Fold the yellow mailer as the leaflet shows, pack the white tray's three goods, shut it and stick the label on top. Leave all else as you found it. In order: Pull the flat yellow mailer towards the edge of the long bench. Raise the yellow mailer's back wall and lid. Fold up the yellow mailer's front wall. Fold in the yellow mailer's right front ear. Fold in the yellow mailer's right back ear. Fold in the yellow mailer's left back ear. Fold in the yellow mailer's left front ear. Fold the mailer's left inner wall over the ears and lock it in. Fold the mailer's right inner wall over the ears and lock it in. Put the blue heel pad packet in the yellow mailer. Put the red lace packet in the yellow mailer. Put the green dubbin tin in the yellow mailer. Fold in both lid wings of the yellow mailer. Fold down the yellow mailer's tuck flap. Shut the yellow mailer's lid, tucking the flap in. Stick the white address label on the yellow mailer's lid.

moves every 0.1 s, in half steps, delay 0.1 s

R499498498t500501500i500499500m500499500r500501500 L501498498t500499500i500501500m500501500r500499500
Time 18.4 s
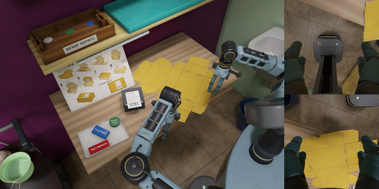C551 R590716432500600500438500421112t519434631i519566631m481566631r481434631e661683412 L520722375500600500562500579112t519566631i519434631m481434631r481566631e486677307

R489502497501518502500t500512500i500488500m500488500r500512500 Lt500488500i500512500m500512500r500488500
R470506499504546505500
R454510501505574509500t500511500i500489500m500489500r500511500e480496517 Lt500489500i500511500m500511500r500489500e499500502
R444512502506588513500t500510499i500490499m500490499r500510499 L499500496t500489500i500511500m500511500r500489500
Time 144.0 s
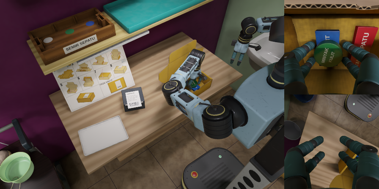C551 R624713472500600500452500412030t519477631i519523631m481523631r481477631e698650455 L564749462500600500419500442064t518536631i519455631m481453632r481536632e527688396

Li500505500m500505500
Lt500501500i500506500m500508500
hold
hold
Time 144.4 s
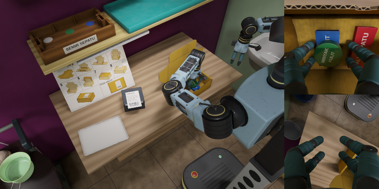C551 R624713472500600500452500412030t519477631i519523631m481523631r481477631e698650455 L564749462500600500419500442064t518539631i519459631m481458632r481539631e527688396

hold
L499468498i500501500
L499436498
L499394496
L496370493500502500500t500494500i500506500m500505500r500494500
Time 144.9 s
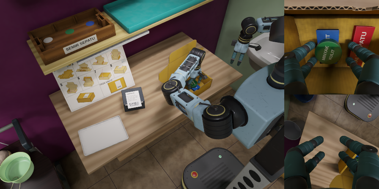C551 R624713472500600500452500412030t519477631i519523631m481523631r481477631e698650455 L564743462500600500419500442063t518539631i519460631m481460631r481539631e525685396

L484366482503508497500t500488500i500512500m500511500r500488500
L467378468508518493500t500488500i500512500m500512500e441458476
L449406451520536483500t500489500i500512500m500512500r500488500
L436432440531554478500t500494500i500505500m500506500r500494500
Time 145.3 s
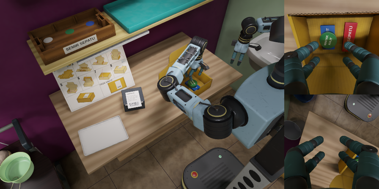C551 R624713472500600500452500412030t519477631i519523631m481523631r481477631e698650455 L563725461502600502417503445044t518530631i519469631m481468632r481531632e520679395

L424458429539566476500t500496500i500505500m500506500r500495500
L414472422546570478500t500496499i500506499m500507498r500494498
L407480422551570480500t500499500i500502500m500503500r500498500
L404484425554568484500i500501500m500501500
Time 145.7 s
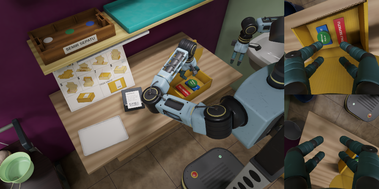C551 R624713472500600500452500412030t519477631i519523631m481523631r481477631e698650455 L552716451517597519405522476030t518523631i519476631m481476631r481524631e502680378

L400486432557566487500r500501500
L395486442560564490500
L391486452563560493500
L386486461566558497500
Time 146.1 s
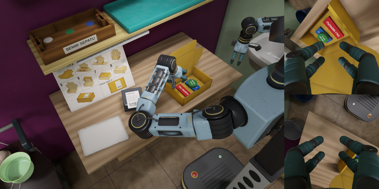C551 R624713472500600500452500412030t519477631i519523631m481523631r481477631e698650455 L536713440536585538407530521029t518523631i519477631m481477631r481523631e492682349

L384486470569554500500
L384488477572550503500
L398488481566540505500
L416490486556530504500
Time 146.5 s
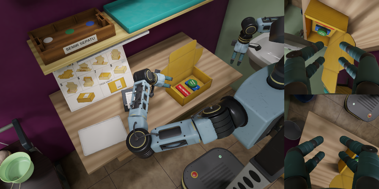C551 R624713472500600500452500412030t519477631i519523631m481523631r481477631e698650455 L518710435552567553420517558029t518523631i519477631m481477631r481523631e491679330

L449494490537518504500
L475496495
Le498496501
L499498498
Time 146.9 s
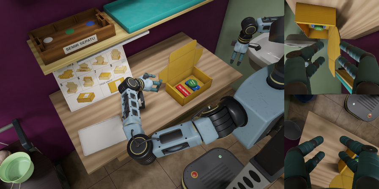C551 R624713472500600500452500412030t519477631i519523631m481523631r481477631e698650455 L507709434558554560428499570029t518523631i519477631m481477631r481523631e492680325

hold
hold
hold
B497497502
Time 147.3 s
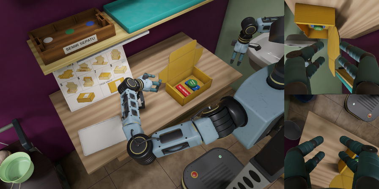C551 R624713472500600500452500412030t519477631i519523631m481523631r481477631e698650455 L507709433558554561429499570029t518523631i519477631m481477631r481523631e492679325

B490487509
B480474517
B474466523
B474467522
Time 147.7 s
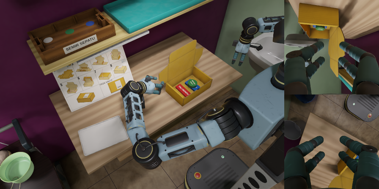C551 R629713471501600500456500410030t519477631i519523631m481523631r481477631e705650457 L514709428556554563426499567029t518523631i519477631m481477631r481523631e504679319

B481475517
hold
hold
hold
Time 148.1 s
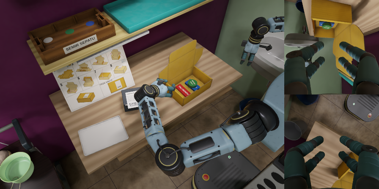C551 R636713471500600500458500409030t519477631i519523631m481523631r481477631e710650459 L523708424554554565424498565029t518523631i519477631m481477631r481523631e513679315

hold
hold
hold
hold
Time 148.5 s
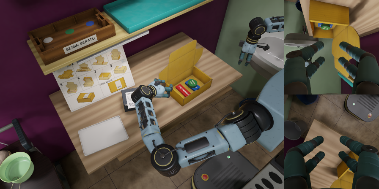C551 R634713470500600500458500409030t519477631i519523631m481523631r481477631e709650459 L521709424554554565424499565029t518523631i519477631m481477631r481523631e513679315

hold
hold
hold
hold
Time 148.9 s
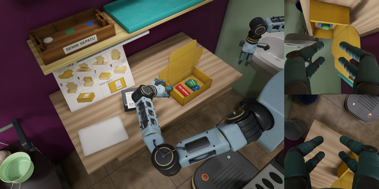C551 R634713471500600500458500409030t519477631i519523631m481523631r481477631e709650459 L520709424554554565424499565029t518523631i519477631m481477631r481523631e513679315

hold
hold
R471488509499484502500 L482500510
R439474519496468507500 L463500524
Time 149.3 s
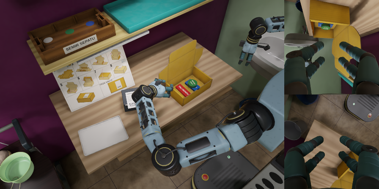C551 R634713471500600500458500409030t519477631i519523631m481523631r481477631e709650459 L521709424554554565424499565029t518523631i519477631m481477631r481523631e513679315

R402458530495448512500 L449504551
R378450537494436516500 L447510575
R366444541495428518500 L454510581
R363444544496426520500e385472529 L466508573498498501500
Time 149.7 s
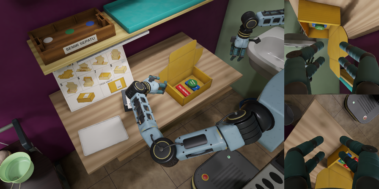C551 R619707476495600496485495401030t519477631i519523631m481523631r481477631e699646464 L513710432555554564424499565029t518523631i519477631m481477631r481523631e512683324

R361446546497426524500e384482523 L479504548
R363452552499426525500e379490516
R373468564501428525500
R388486572503432524500
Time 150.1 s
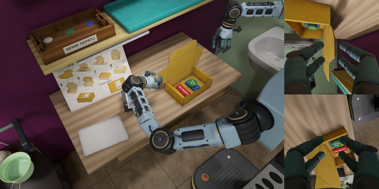C551 R593698485486598489532494406030t519477631i519523631m481523631r481477631e675642469 L509711440554554564424499565029t518523631i519477631m481477631r481523631e512686336

R413500570504444522500
R436506559505458517500
R464504538503474511500
hold
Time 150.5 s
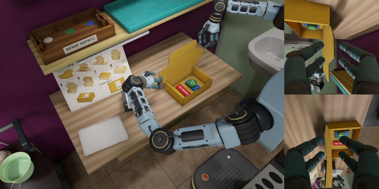C551 R581698494480597485556499417030t519477631i519523631m481523631r481477631e663646469 L509711440554555564424499564029t518523631i519477631m481477631r481523631e512686336

hold
hold
hold
hold
hold
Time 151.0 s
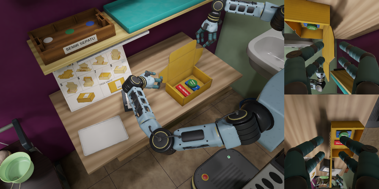C551 R580698496479597485559500419030t519477631i519523631m481523631r481477631e660647469 L509711440554554564424499564029t518523631i519477631m481477631r481523631e512686336

hold
L506498498
hold
hold
L502498499
L502498499
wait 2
R499510496501502502500 L511508509
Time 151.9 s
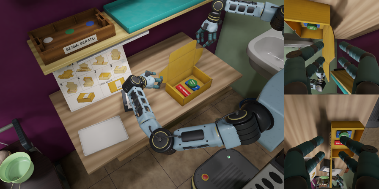C551 R580698496479597485559500419030t519477631i519523631m481523631r481477631e660647469 L509711440554555564424499564029t518523631i519477631m481477631r481523631e512686335

R498522492 L520516519
R496532493 L530526529
R496536493t500504500i500495500m500495500r500505500e492508500 L531528532t500494500i500505500m500506500r500496500
R494538494 L533528534
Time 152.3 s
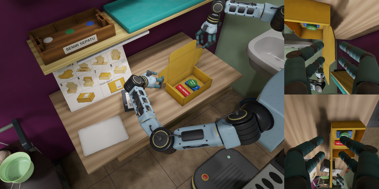C551 R579701495478596485558501418030t519477631i519523631m481523631r481477631e660648469 L511713443554554564424499565029t518523631i519477631m481477631r481523631e513687337

R493534492t500504500i500495500m500495500 L531528532t500494500i500505500m500506500r500496500e508510527
R496530493t500504500i500495500m500495500r500505500 L530524529t500494500i500505500m500506500r500496500
R496524495t500504500i500495500m500495500r500505500 L524520524t500497500i500505500m500506500r500496500
R499516496t500504500i500495500m500495500 L517512516t500500499i500505500m500506500r500496500
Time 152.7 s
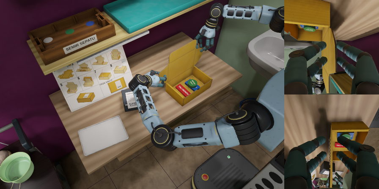C551 R578707494478596485558501418020t519482631i519518631m481518631r481482631e659650469 L516718448554554564424499565017t518516631i519483631m481484631r481519631e514689341

Rt500504500i500495500m500495500r500505500 Lt500502500i500505500m500506500r500496501
R501502498t500504500i500495500m500495500r500505500 Lt500502500i500505500m500506500r500496500
R501500498502502499500t500504500i500495500m500495500 Li500505500m500506500r500495500
R503500497502508499500t500504500i500495500m500495500r500505500 L503500497i500505500m500506500r500495500
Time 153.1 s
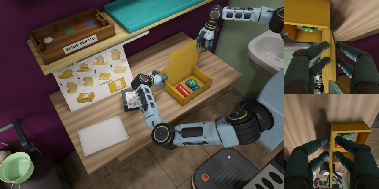C551 R577709494478596485558501418008t519487631i519512631m481511631r481488631e659651469 L518719451554555564424499565011t518516631i519489631m481491632r481514631e515690343

R506500494500516500500t500504500i500495500m500495500r500499500 L505500494i500505500m500500499r500495500
R509500489500528500500t500504500i500495500m500495500 L510500491i500505500m500499499r500495500
R510498484501540502500t500501500i500498500m500498500r500501500 L513498488502496501500t500495498i500506497m500509496r500494497
R510498478501554502500t500507496i500489494m500488494r500514494 L518500484502480501500t500487494i500517490m500522489r500482490
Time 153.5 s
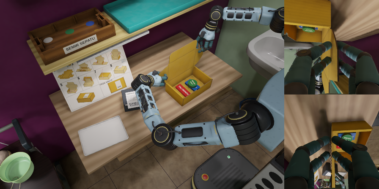C551 R578709493477597488549501413000t519490631i519507631m481507632r481488631e662650470 L518720450554554565423499564005t518516631i519494631m481492631r481510632e514690341

R511500474501564504500t500515492i500478487m500476486r500526487 L523500480502462501500t500480490i500525482m500531480r500472482
R512500469501570504500t500521488i500471480m500469478r500530481e533474498 L529502479503442503500t500481491i500525482m500532479r500470480
R511500467502572506500i500473481r500528482 L533502477505432503500r500470480
R509500466502572508500i500474482 L538504480509430502500i500523484
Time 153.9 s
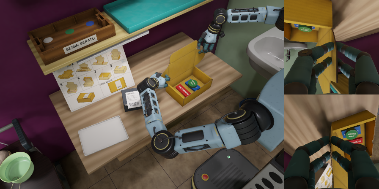C551 R579709490473596498517503401000t519491630i519504630m481506631r481493630e668646470 L521720448537554575411497546000t518512629i519499628m481496630r481509630e513688329

R507500467504572507500 L541504483510432499500m500530479
R503502468505572509500 L544506487513432500500
R500502466503574511500 L546506492513428500500
R500504465504574513500e493472492 L544506495515426502500
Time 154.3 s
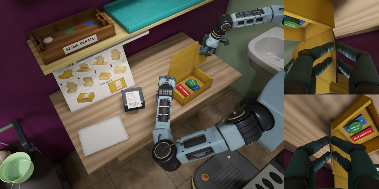C551 R580710485471595511482505402000t519491630i519504630m481506631r481494630e671643469 L526720445509551585401495514000t518512629i519499628m481496630r481509630e514688322

R497504463505572515500e487472491 L538506501517424501500
R496506466505570517500e479476492 L534506502519426501500
R494506466505566517500e475480493 L532508503521430500500
R495504470503560518500e473486494 L528508504518436499500
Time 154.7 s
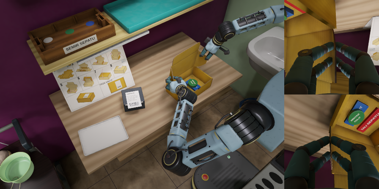C551 R580711480471592527440505420000t519491630i519504630m481506631r481493630e669638467 L532721445470543585405495469000t518511629i519498628m481497630r481509631e530711326

R494504473503554516500 L526508505518442499500
R496504478502546514500 L522506504515452500500t500483492r500468479
R497504482504538513500 L520506502515460500500
R502510480511524515500 L514510498518472505500
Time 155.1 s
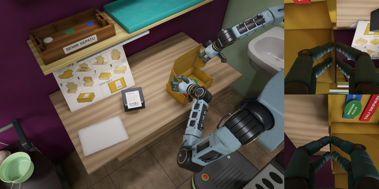C551 R579712476473589537419500442000t519491630i519504630m481506631r481493630e664637467 L536722446446535576419500442000t518511629i519498628m481496631r481509630e544721333

R509516476520512517500 L512516492522484512500
R517520474525504520500 L512522486527494519500
R521524473529498520500t500517491i500478486m500473482r500524485 L510524484530502522500
R520522475527494519500t500507497i500490495m500488494r500510495e501508502 L507524483525506522500i500522485m500531478r500469479
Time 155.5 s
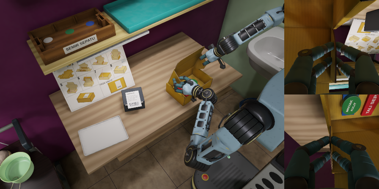C551 R580714473468582548415498448000t519491630i519504630m481506631r481493630e664638467 L537724445437522574424502435000t518511629i519498628m481496631r481509630e549723331

R517518480523492514500t500499500i500501500m500501500r500499500 L504520486520510519500
R510510486515494508500t500497500i500503500m500503500r500497500 L502514491
R506504492509496503500t500496500i500504500m500504500r500496500 L500508494
Rt500491500i500513500m500512499r500490500
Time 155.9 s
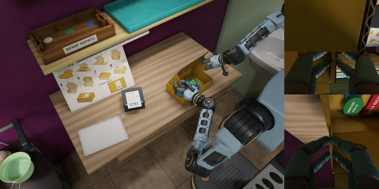C551 R582717471461573556417498444001t519489630i519506630m481508631r481491630e664638467 L538727443439508578421502438000t518511629i519498628m481496631r481509630e548723327

Rt500490500i500512501m500510500r500489500
Rt500491500r500493501
Rt500499501
hold
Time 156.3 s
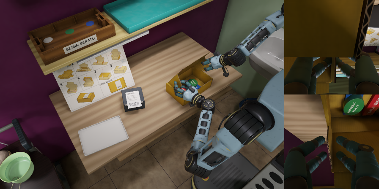C551 R583717470460572557417498444022t519478630i519517631m481518631r481481631e664639467 L538727443439507579421502439000t518511629i519498629m481496631r481509630e548722327

hold
R499500498t500502500
R498500499
hold
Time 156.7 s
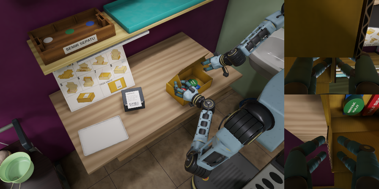C551 R582717470460572557417498444022t519481631i519519631m481519631r481481631e664639467 L538727443439507579421502439000t518511629i519498629m481496631r481509630e548722327

R499498498 Lt500484492m500531477
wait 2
R507486489
R518474482t500494500i500506500m500506500r500494500
R527462477498500499500t500483500i500518500m500518500r500483500
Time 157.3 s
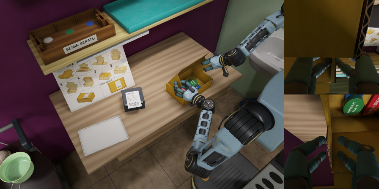C551 R582717470460572557417498444021t519481631i519519631m481519631r481481631e664638467 L538727443439507579421502439000t518511629i519498629m481496631r481509630e548722327

R537458483491502498500t500482500i500519500m500518500r500482500
R552452501474510491500i500514500m500514500
R567446520456518484500 Li500521486m500532476
R570442537441526478500
